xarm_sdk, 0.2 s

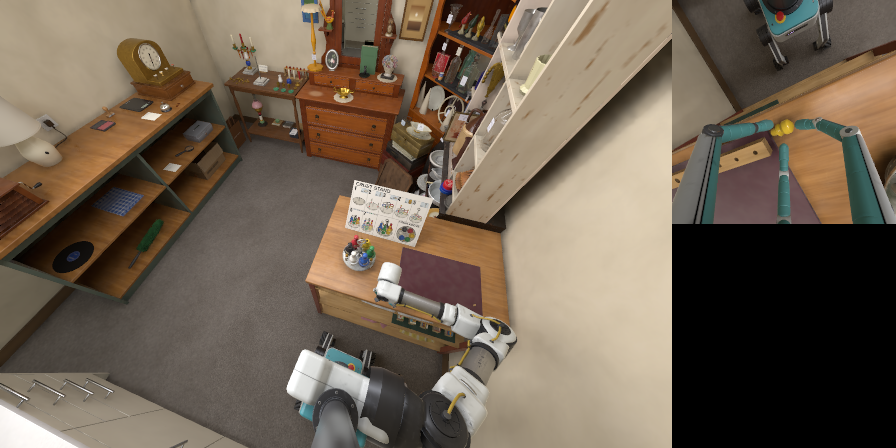R 419 -103 835, 2 -16 -99, 79 61 -8, 38, tips 0 -25 199, 22 13 200, -22 12 199. Base. Camera 46 19 1956, 51 20 -84, 37 -93 0
arm.set_servo_cartesian([419.5, -103.3, 834.8, -175.3, 7.7, 128.3])
arm.set_gripper_position(184)
arm.move_thumb(0.0, -25.3, 199.2)
arm.move_index(21.7, 13.0, 199.7)
arm.move_middle(-21.9, 12.4, 199.2)
base.move(0.0, 0.0, 0.0)

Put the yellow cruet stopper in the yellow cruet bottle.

arm.set_servo_cartesian([419.7, -102.3, 818.8, -175.5, 7.8, 128.3])
arm.move_thumb(0.0, -25.0, 198.7)
arm.move_index(22.3, 13.1, 199.6)
arm.move_middle(-22.3, 12.7, 198.9)
base.move(0.2, 0.1, 0.0)
